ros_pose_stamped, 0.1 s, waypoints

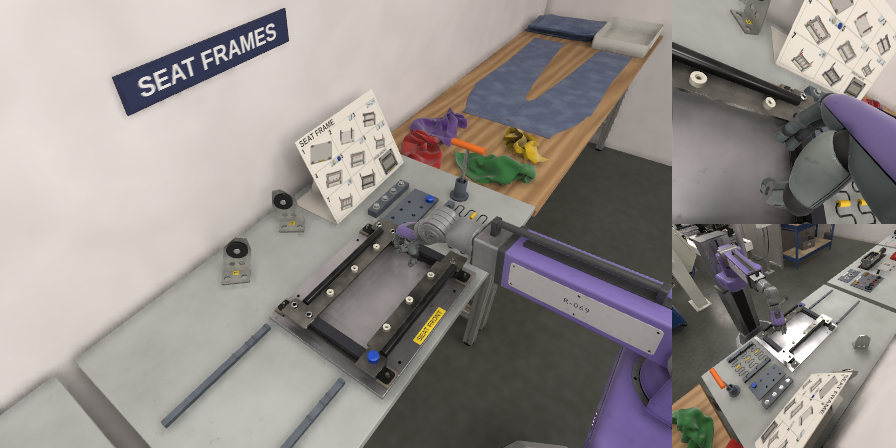R 669 -109 103, 0 0 -100, 88 -47 0, 42, tips 15 19 122, 24 76 123, 6 76 123, -9 32 79, -18 32 70. Base. Camera 271 643 999, 48 -56 -68, -79 -62 -4
pose: {position: {x: 0.6688, y: -0.1086, z: 0.1029}, orientation: {x: 0.857, y: 0.515, z: -0.001, w: 0.001}}
gripper: {position: 0.0420}
thumb: {thumb_x: 0.0151, thumb_y: 0.0191, thumb_z: 0.1218}
index: {index_x: 0.0240, index_y: 0.0761, index_z: 0.1230}
middle: {middle_x: 0.0065, middle_y: 0.0761, middle_z: 0.1230}
ring: {ring_x: -0.0089, ring_y: 0.0318, ring_z: 0.0786}
little: {little_x: -0.0180, little_y: 0.0323, little_z: 0.0699}
base: {forward: 0.0000, left: 0.0000, turn_left: 0.000}

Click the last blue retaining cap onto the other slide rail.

pose: {position: {x: 0.7084, y: -0.2324, z: 0.0964}, orientation: {x: 0.812, y: 0.583, z: 0.002, w: 0.004}}
gripper: {position: 0.0419}
thumb: {thumb_x: 0.0157, thumb_y: 0.0195, thumb_z: 0.1222}
index: {index_x: 0.0239, index_y: 0.0755, index_z: 0.1230}
ring: {ring_x: -0.0091, ring_y: 0.0315, ring_z: 0.0775}
little: {little_x: -0.0174, little_y: 0.0325, little_z: 0.0692}
base: {forward: -0.0002, left: 0.0000, turn_left: 0.000}
